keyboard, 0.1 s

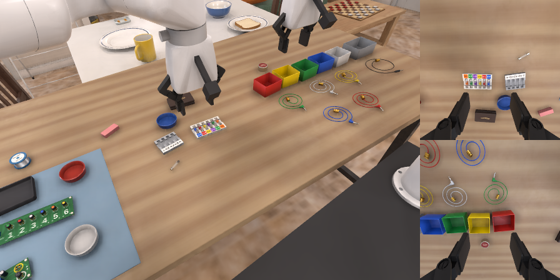R 219 310 678, 0 100 0, -89 0 -46, 66. L -54 346 469, 0 100 0, -89 0 -46, 66. Camera 476, -4 71 70, 100 5 0

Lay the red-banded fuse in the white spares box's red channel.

esc
